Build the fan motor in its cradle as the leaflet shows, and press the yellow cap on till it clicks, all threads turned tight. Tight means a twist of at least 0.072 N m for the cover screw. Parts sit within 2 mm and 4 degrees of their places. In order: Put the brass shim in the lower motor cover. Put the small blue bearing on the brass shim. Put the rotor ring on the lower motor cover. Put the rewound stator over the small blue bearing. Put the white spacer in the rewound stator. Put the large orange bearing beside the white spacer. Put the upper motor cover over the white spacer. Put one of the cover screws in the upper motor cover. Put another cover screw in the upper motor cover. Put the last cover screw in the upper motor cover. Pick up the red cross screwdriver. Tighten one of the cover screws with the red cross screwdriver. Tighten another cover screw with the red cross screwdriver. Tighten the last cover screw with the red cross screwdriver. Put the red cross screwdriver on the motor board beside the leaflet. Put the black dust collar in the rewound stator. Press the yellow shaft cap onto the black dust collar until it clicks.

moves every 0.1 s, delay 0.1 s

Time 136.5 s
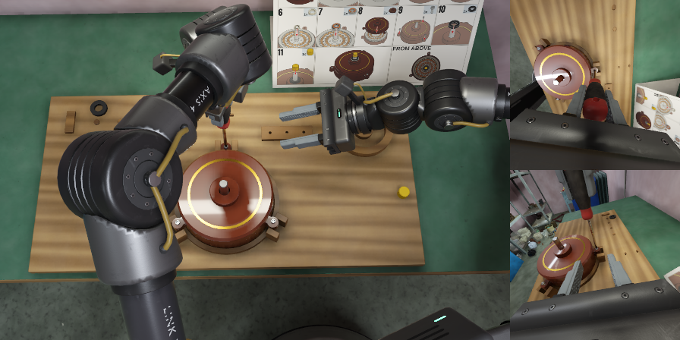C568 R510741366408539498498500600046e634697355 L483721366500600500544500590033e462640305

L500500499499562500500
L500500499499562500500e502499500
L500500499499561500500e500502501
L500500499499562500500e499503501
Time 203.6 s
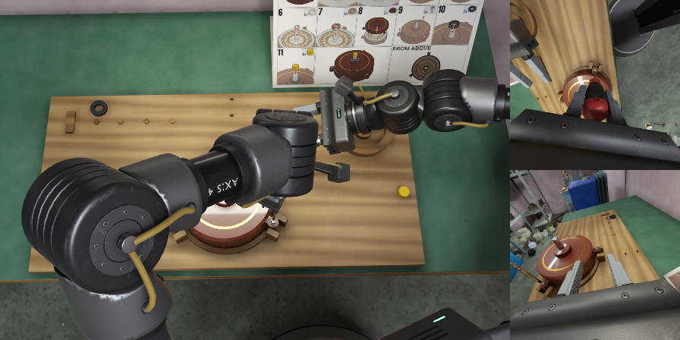C568 R510741366408539498498500600046e634697355 L506719328500600500467500405033e462622288

L501500499500438500500
L501500500500438500500
L500500500500437500500e494506505
L500500500500438500500
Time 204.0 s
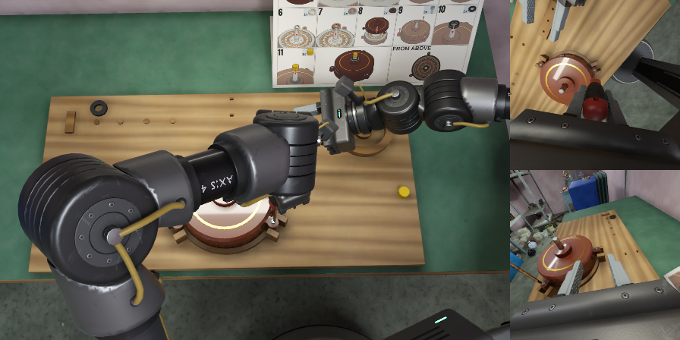C568 R510741366408539498498500600046e634697355 L506720327500600500550500414033e459624290

L501499499500438500500
L500499500500439500500
L500500500500438500500e496506505
L500500500500438500500
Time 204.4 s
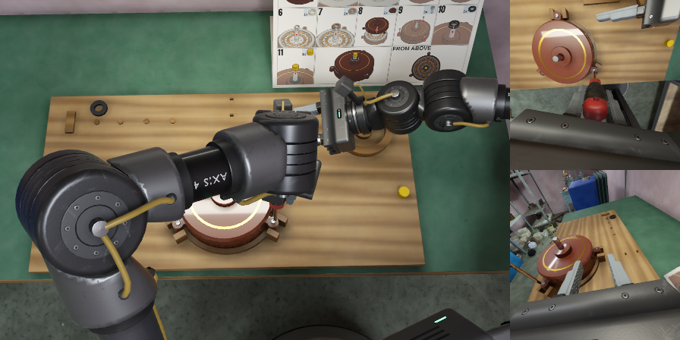C568 R510741366408539498498500600046e634697355 L506719327501600500599499483033e457627293

L500500500500437501500
L500500500500438500500e497508505
L500500500500438500500
L500500500500439500500
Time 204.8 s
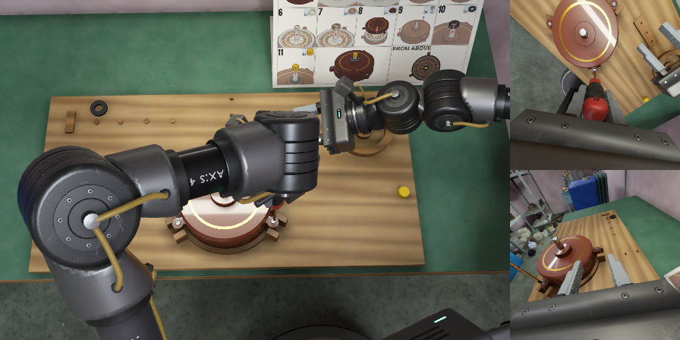C568 R510741366408539498498500600046e634697355 L506720328500600500576500565033e455630295

L500500500500439500500e497506506
L500500501500438500500
L500500500500442500500
L500500500500463500500
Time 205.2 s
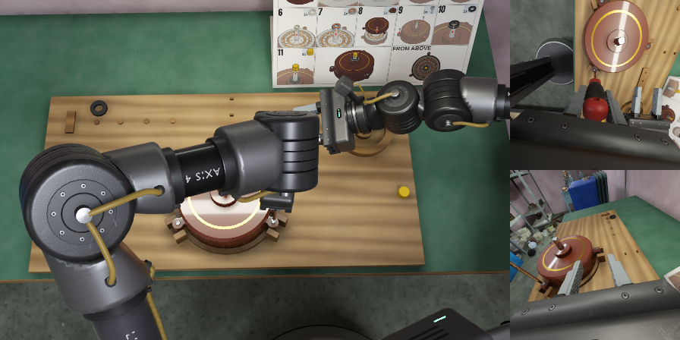C568 R510741366408539498498500600046e634697355 L506720328500600500500500600033e454633297

L500499500500485500500
hold
L500500499
L500500499500500500500
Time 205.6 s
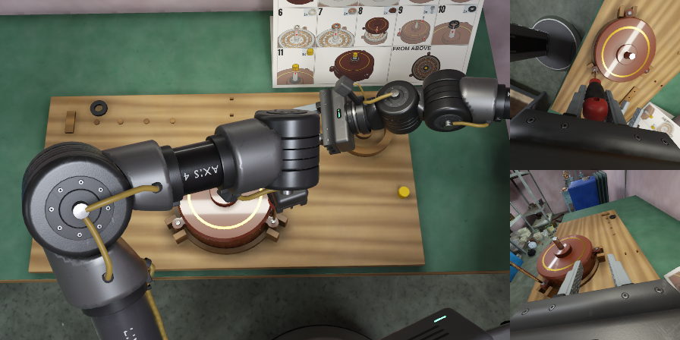C568 R510741366408539498498500600046e634697355 L506720328500600500467500594033e453634298

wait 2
L500500500
L499501500
L499504500
L500506500500503500500e500501500
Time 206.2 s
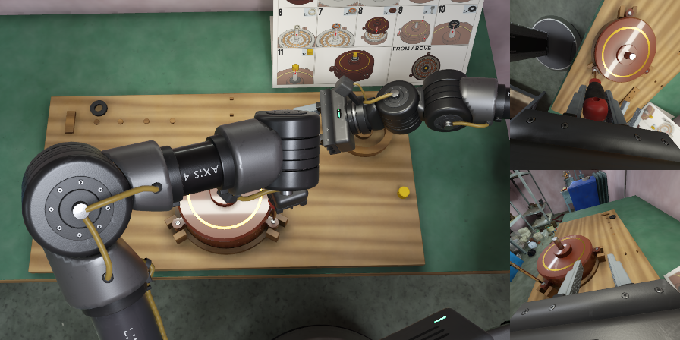C568 R510741366408539498498500600046e634697355 L506720328500600500467500594033e453635298

L500504500500524500500e502497498
L501501500500546500500e503494496
L501500500500559500500
L501500499500562500500
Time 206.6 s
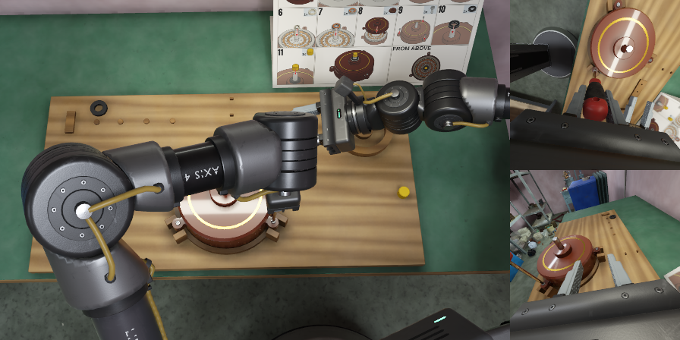C568 R510741366408539498498500600046e634697355 L506721328500600500498500600033e453634298

L500500499500563499500e502493494
L500500499500562499500
L500501499500561499500
L500501500500562500500e505493495
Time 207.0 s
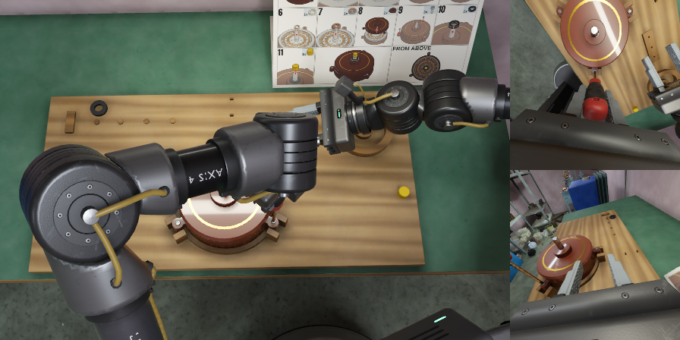C568 R510741366408539498498500600046e634697355 L506721328500600500575500566033e455631296

L500501500500562500500
L500501500500563500500
L500501500500563500500e505492494
L500501500500562499500
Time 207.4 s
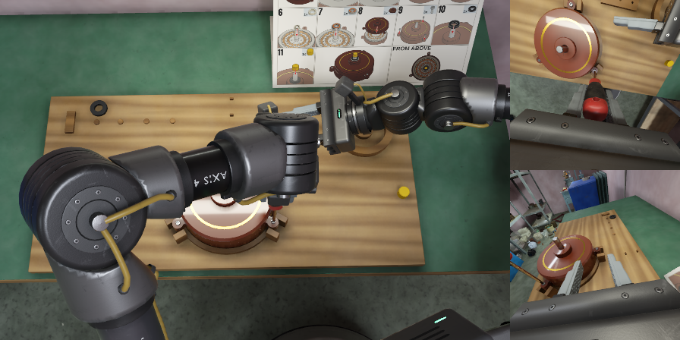C568 R510741366408539498498500600046e634697355 L506721327500600500599500486033e457629294

L500501500500562499500
L500501500500562500500e506493494
L500501501500561500500
L500501500500562500500
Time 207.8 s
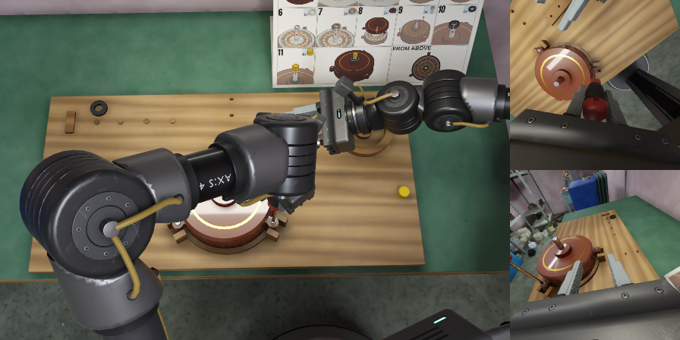C568 R510741366408539498498500600046e634697355 L506721328500600499553500415033e459626291

L500501500500563499500e507492494
L500501500500562499500
L500501500500562500500
L501501501500562500500
